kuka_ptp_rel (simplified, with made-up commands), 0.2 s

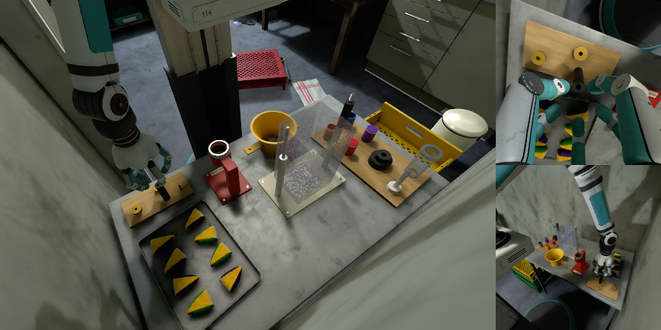R joints 50 48 108 0 24 -105, 371 -374 146, 0 0 -100, 58 82 0, 48, tips 0 -32 146, 30 -10 147, 19 26 147, -19 26 147, -30 -10 147. Torso joints 878. Camera 817 -334 673, -50 30 -81, 54 84 -3

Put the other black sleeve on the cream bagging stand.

PTP_REL {A1 0.01, A2 1.73, A3 -0.79, A4 -0.01, A5 -0.94, A6 -0.01}
GRIP(35.5)
SET_thumb({thumb_x 0.0, thumb_y 7.2, thumb_z 0.0})
SET_index({index_x -7.2, index_y 2.0, index_z -0.1})
SET_middle({middle_x -3.9, middle_y -7.0, middle_z 0.0})
SET_ring({ring_x 3.7, ring_y -5.3, ring_z 0.3})
SET_little({little_x 7.1, little_y 1.9, little_z 0.1})
